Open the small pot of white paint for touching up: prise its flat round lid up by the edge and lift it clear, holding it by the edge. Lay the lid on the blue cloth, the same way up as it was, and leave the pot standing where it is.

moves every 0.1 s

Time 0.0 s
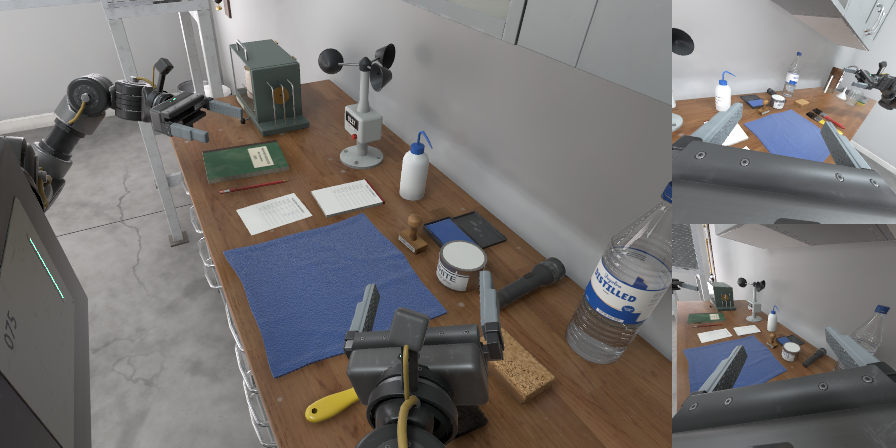C539 R525588333524507597591463480110e518610209 L447598450593507463463497407110e343629441

hold
L508501497500499502500
L520503492501498505500
L534505486502496509500
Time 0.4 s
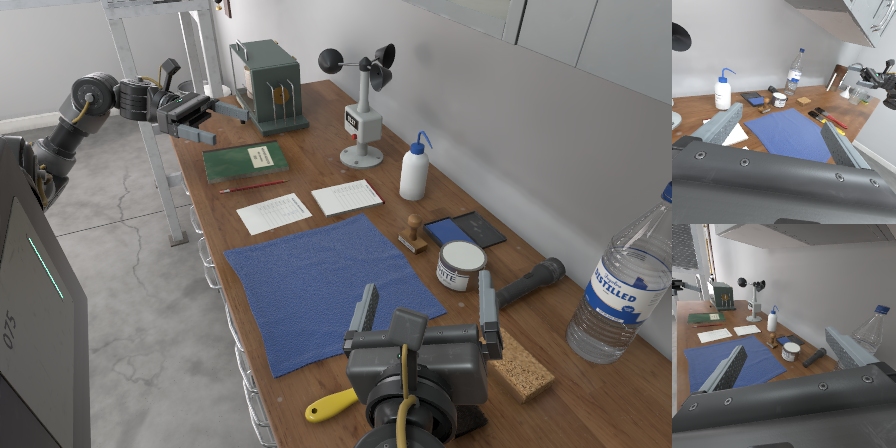C539 R525587333524507597591463480110e518610209 L452599448593512465465496406110e344628443

L544507481502495512500
L550509479502494513500
L550509479503494513500
L544508481503495512500
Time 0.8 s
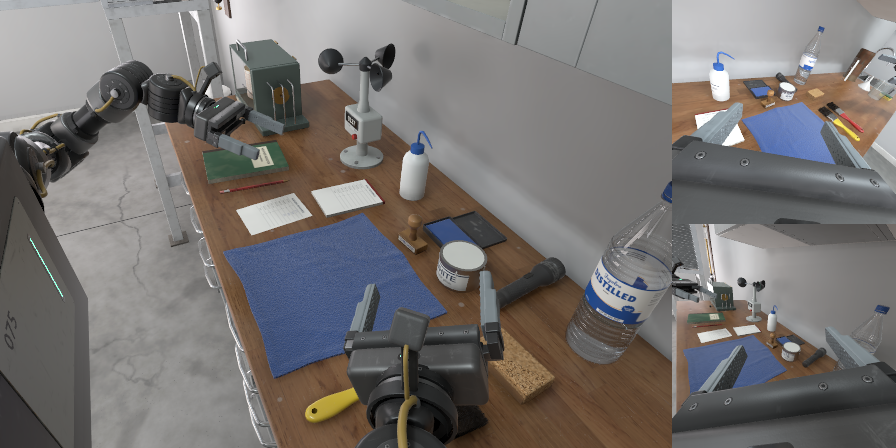C539 R525588333524507597591463480110e518610209 L472603439591530472473494404110e353616455

L534506485502496509500
L527506489501496507500
L523505490501496507500e532488513
L526505490501497507500e548504509
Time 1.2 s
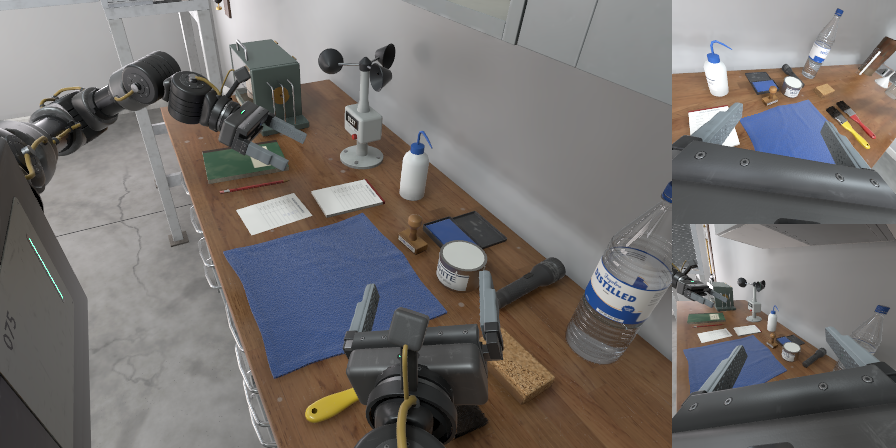C539 R525587333524507597591463480110e518610210 L483605435589540478479493402110e364603463

L531506488501497508500
L534507486501496509500
L537508483502496510500e572496501
L543508480503495512500e576482500
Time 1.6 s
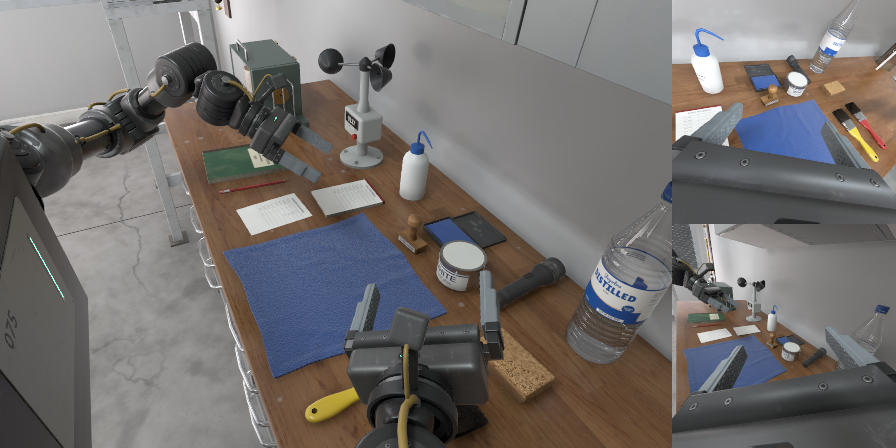C539 R525588333524507597591463480110e518610209 L495608430585550482484492402110e390605465

L548509479503494514500e579469496
L550510479503494514500e575462490
L549511479503494514500e570460484
L548512479503494514500e565458479
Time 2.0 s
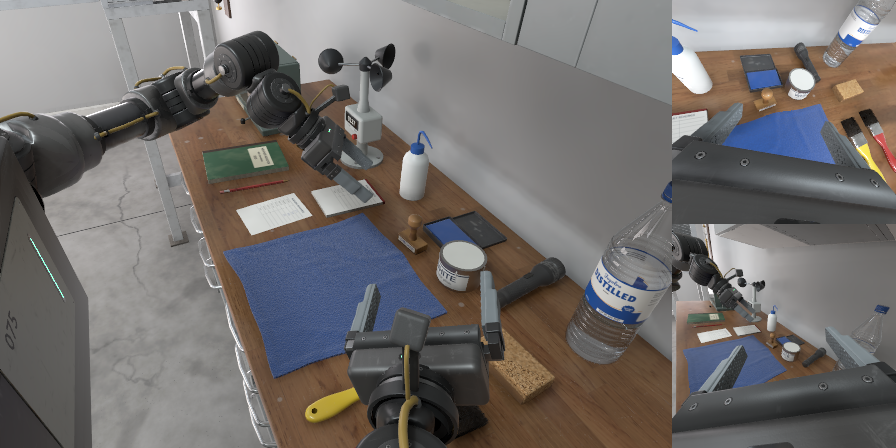C539 R525588333524507597591463480110e518610209 L518613420573568492495494400110e421592461

L548512479503494514500e562456474
L548513480502494513500e557456467
L548515479502494513500e557458459
L548517480502494514500e555461451
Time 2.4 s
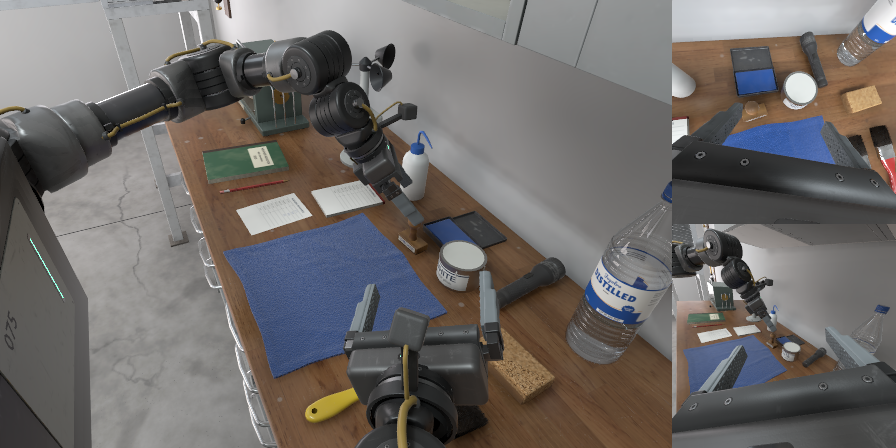C539 R525588333524507597591463480110e518610210 L538619412559581500504498400110e445574448

L548518480502495512500e551468446
L547521481501496508500e545485446
L540523484501498504500
L529524489
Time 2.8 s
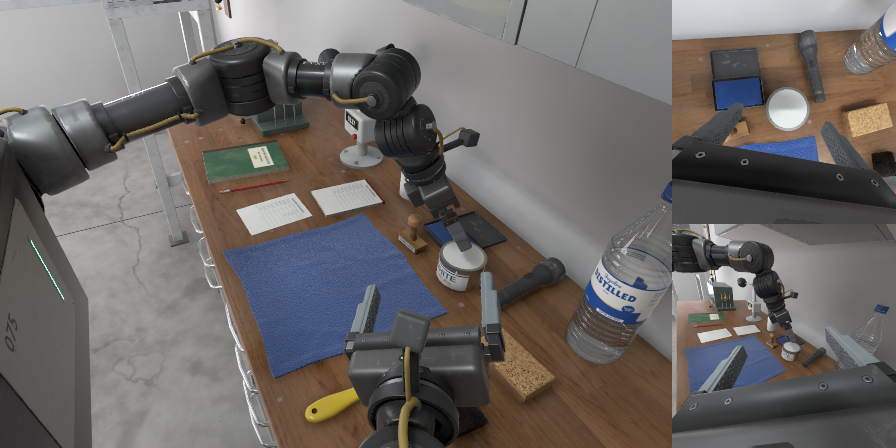C539 R525588333524507597591464480110e518610210 L556627405549587505509501400110e464566427

L517519495
L507511498
hold
hold
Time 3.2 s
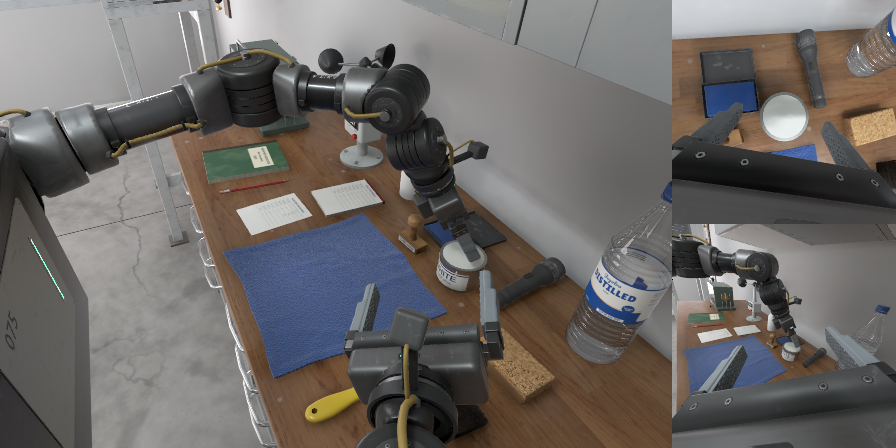C539 R525588333524507597591463480110e518610210 L558631405550587505509501400110e467569422

hold
hold
hold
L503510499
L506519498
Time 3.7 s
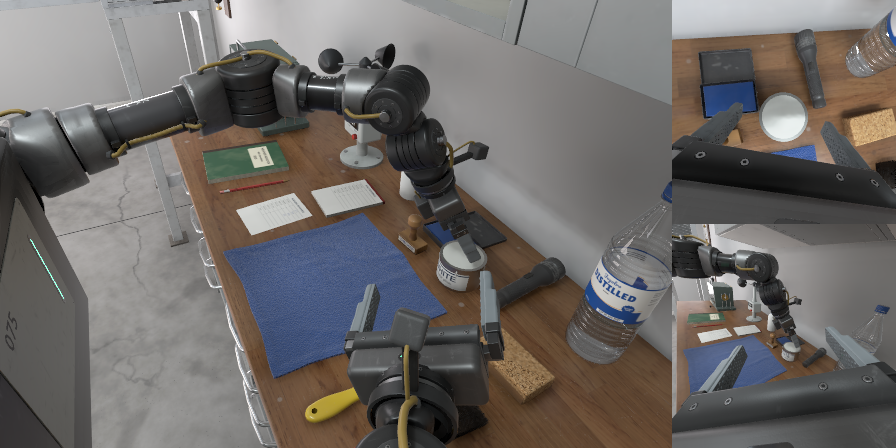C539 R525588333524507597591463480110e518610209 L559632405550587505509500400110e468570422

L507523498
L507520499
L505515499499499500500
L503510499
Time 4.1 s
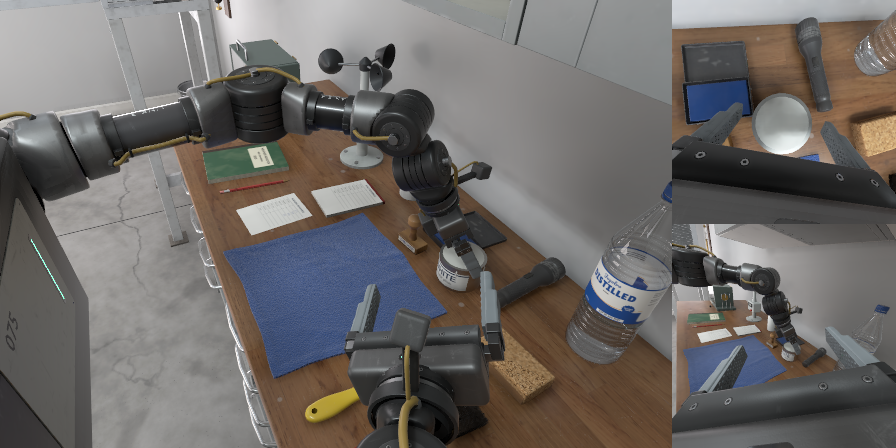C539 R525588333524507597591464480110e518610209 L562641404549587504509500400110e470575420

L501504500500500500500
hold
hold
L500500500500500500471
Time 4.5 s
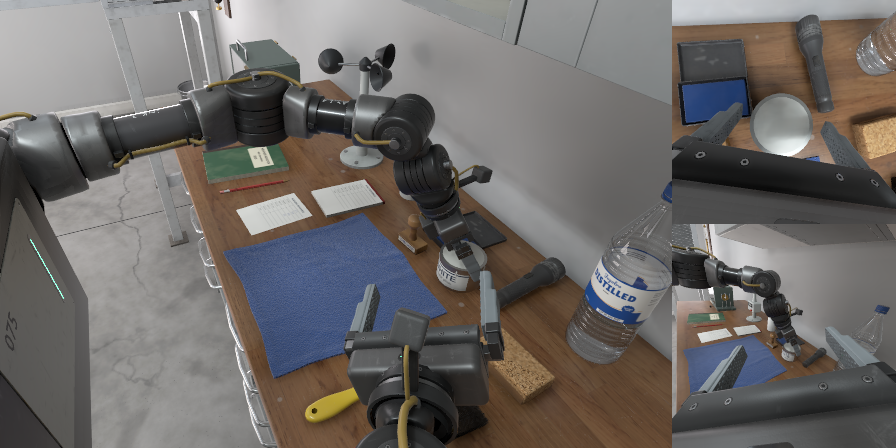C539 R525588333524507597591463480110e518610209 L562642404549587504509500400110e470576419

hold
hold
hold
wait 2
L499499500500500499500
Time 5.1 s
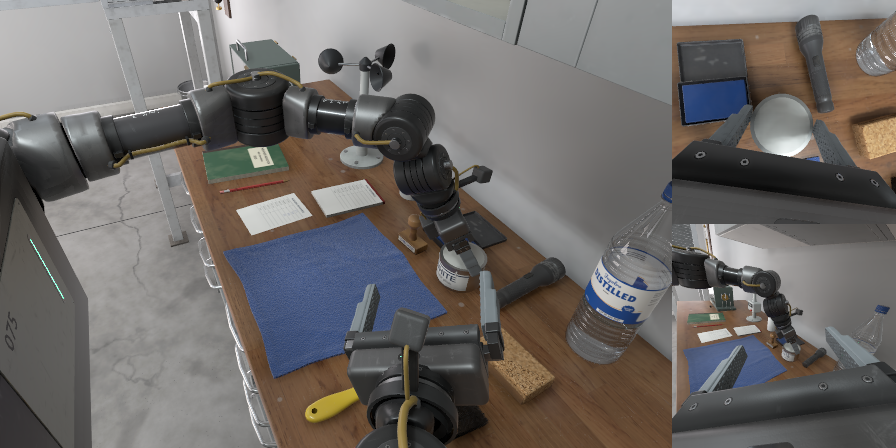C539 R525588333524507597591463480110e518610209 L562642404549587504509500400085e470576419

L499497500500500496500
L500495500501500493500
L500491500501500492500
L499486500500500494500
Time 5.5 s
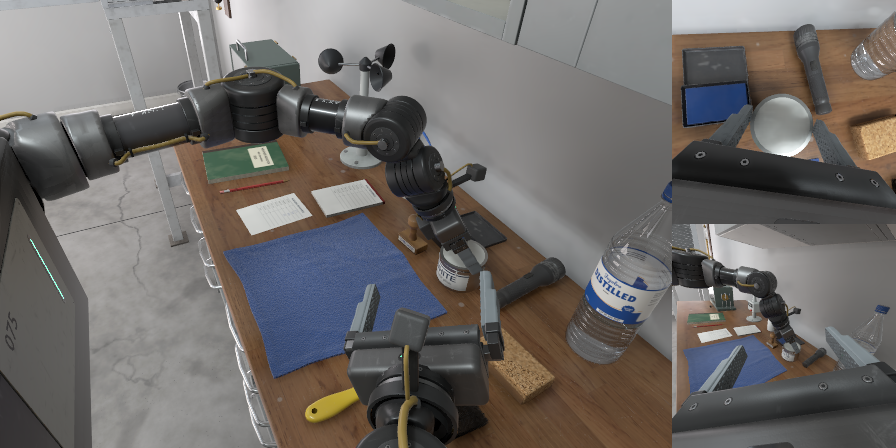C539 R525588333524507597591463480110e518610209 L562640404556583505509500400085e467576424

L495479500500500500500
L492476499500500504500
L493482499500500504500
hold
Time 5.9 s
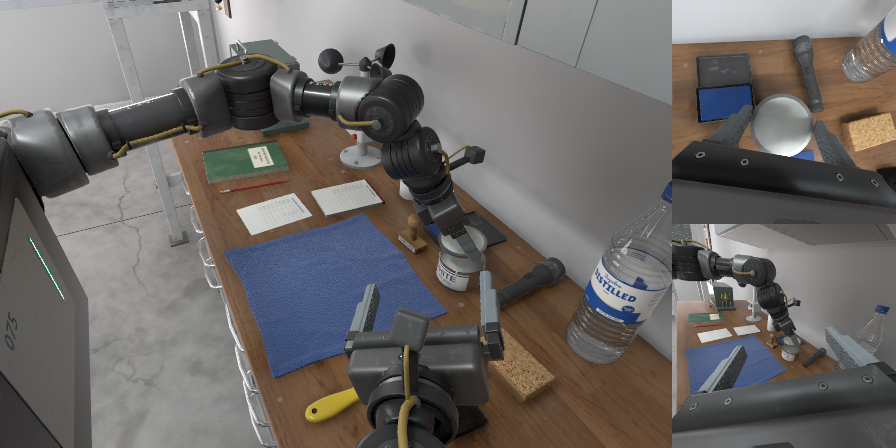C539 R525588333524507597591463480110e518610209 L560632404555583505509500400085e466571425

hold
hold
hold
L488498499
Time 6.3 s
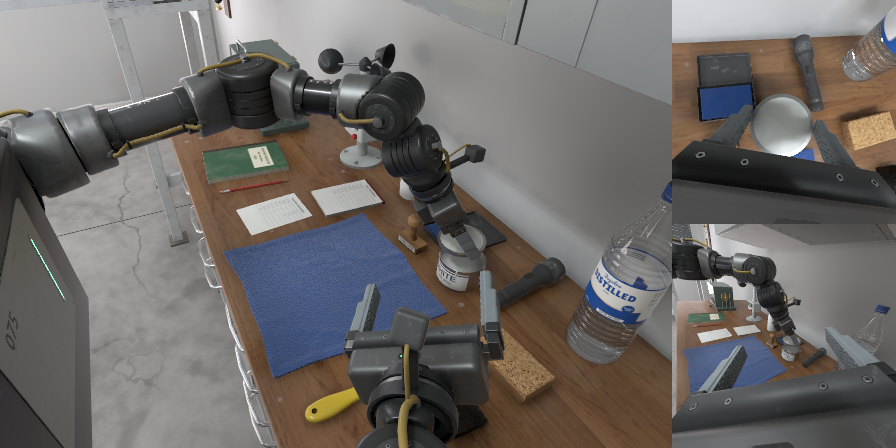C539 R525588333524507597591463480110e518610209 L560632404554584505509500400085e466571425

L474498499500500501500
L460498500
L452499500499499502500
L448501499e476496528
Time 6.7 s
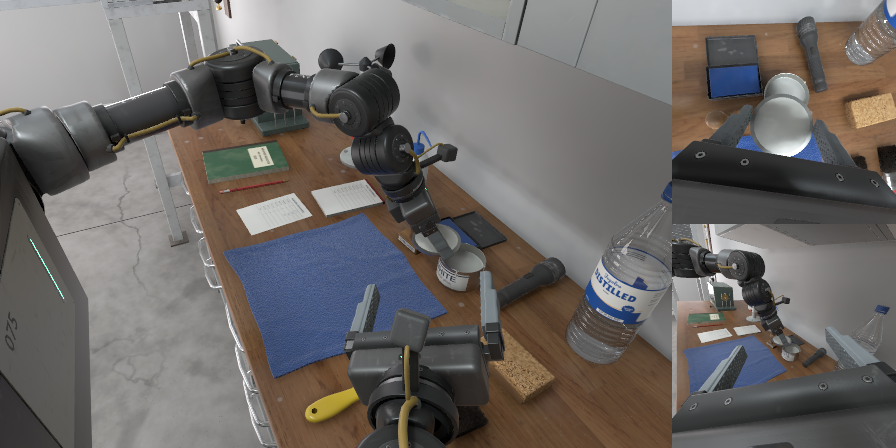C539 R525588333524507597591463480110e518610209 L545631403554584505510500400085e459571435

L448502498e475487525
L448505498500500502500e475481522
L447508498500500503500e477484519
L448511499e479491517
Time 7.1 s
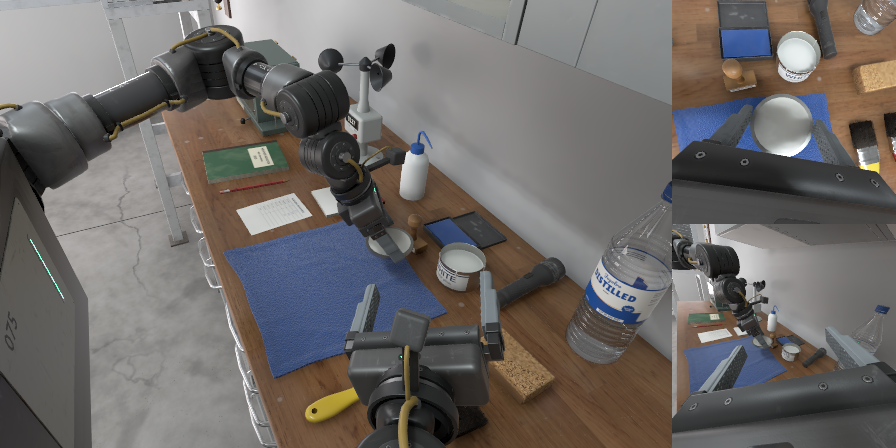C539 R525587333524507597591463480110e518610209 L524633402552585506510500401085e449565444

L449516499499499502500e481492514
L452522499499499502500e484497512
L457526498e488506510
L467531499500500502500
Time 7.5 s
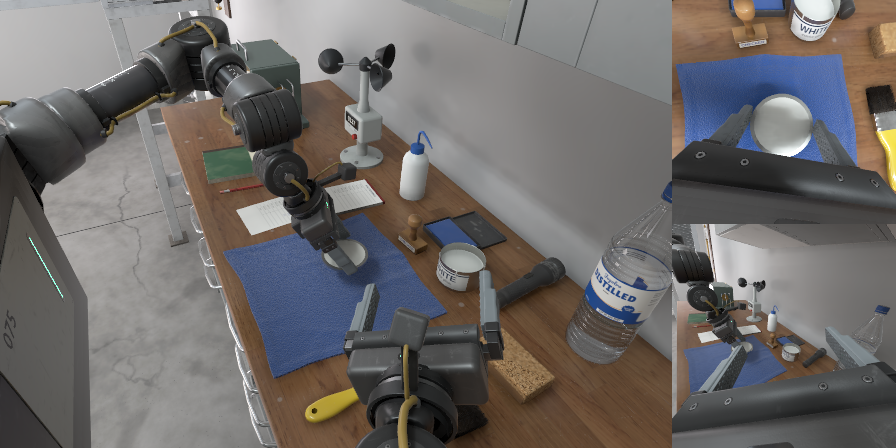C539 R525587333524507597591463480110e518610209 L505641402551586505511500401085e442565449

L477532500
L487528500
L495521499
L498513499
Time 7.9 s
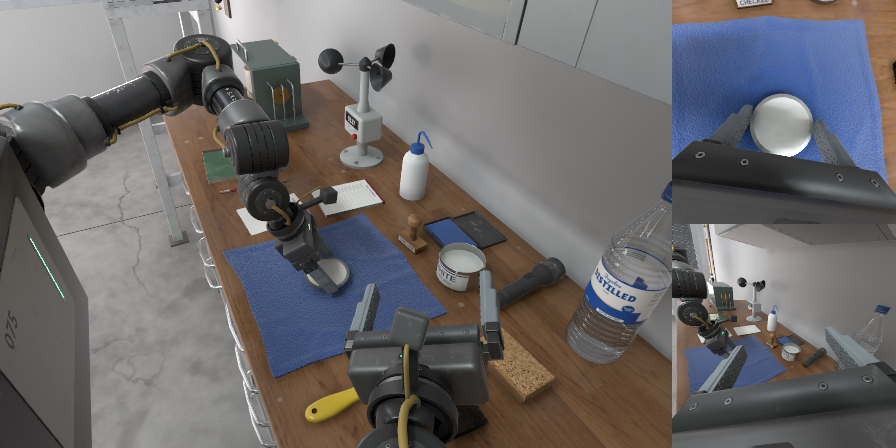C539 R525588333524507597591463480110e518610209 L498652402550587506511500401085e441573451

L499507500
L500503500
hold
L500500500
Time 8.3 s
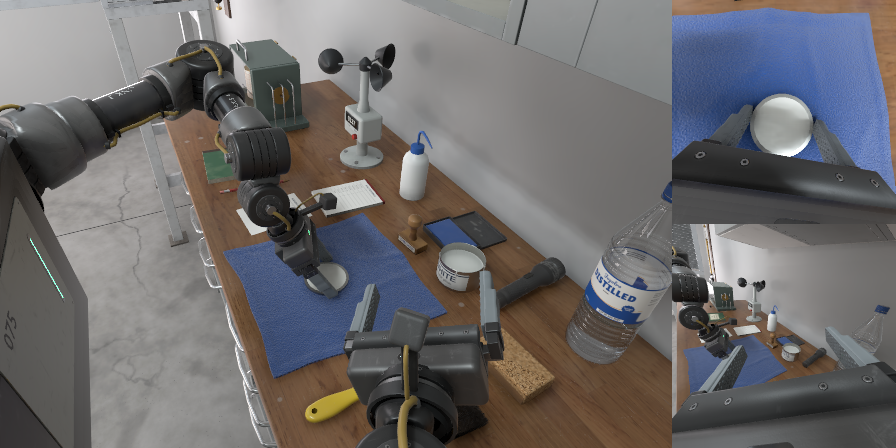C539 R525588333524507597591463480110e518610209 L498654402550587506511500401085e441575451

hold
hold
L500499500500500500525
hold
L500500500
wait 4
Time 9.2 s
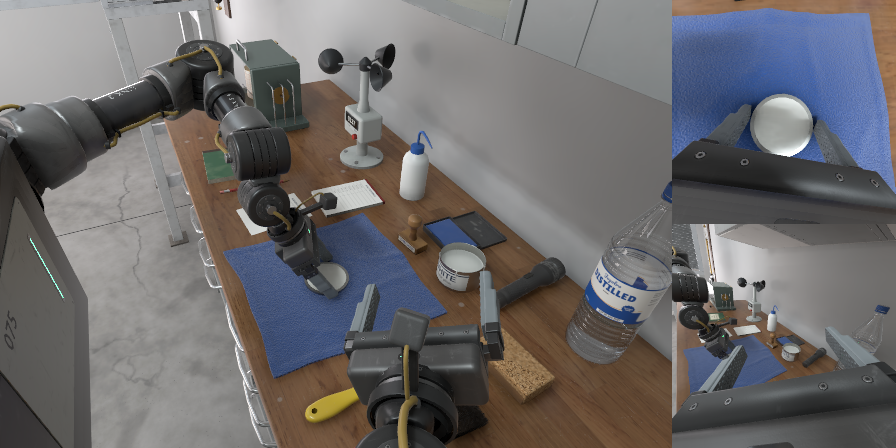C539 R525588333524507597591463480110e518610209 L498654402550587506511500401096e441575451

hold
hold
hold
L500495500
L499485500
